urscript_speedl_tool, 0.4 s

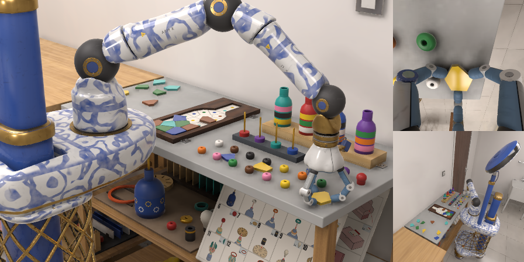R 297 707 1349, 0 100 1, 26 1 -97, 44, tips 0 -31 134, 25 14 132, -27 14 132. Base. Camera 708, 0 36 93, 100 0 0

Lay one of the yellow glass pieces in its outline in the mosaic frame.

speedl(in_tool([-0.004, -0.009, -0.055, 0.01, -0.04, -0.04]), a=5)
rq_move(202)
set_thumb([0.000, 0.000, 0.000])
set_index([0.000, 0.000, 0.000])
set_middle([0.000, 0.000, 0.000])
set_base([0.000, 0.000, 0.000])
